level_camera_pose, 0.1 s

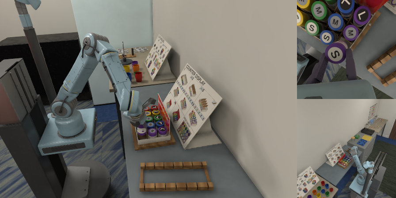R -42 569 700, 24 91 34, 82 -1 -57, 41. Base. Camera 694, -2 52 85, 100 4 0
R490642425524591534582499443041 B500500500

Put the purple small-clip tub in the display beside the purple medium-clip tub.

R490648425525591534582498443032
